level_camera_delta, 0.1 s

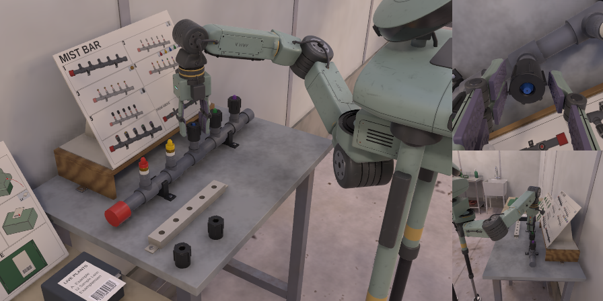R -84 673 1201, 0 100 -1, -90 0 -44, 46. Base. Camera 798, 0 53 85, 100 0 0

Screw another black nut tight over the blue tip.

R500500500500444500500 B500500500
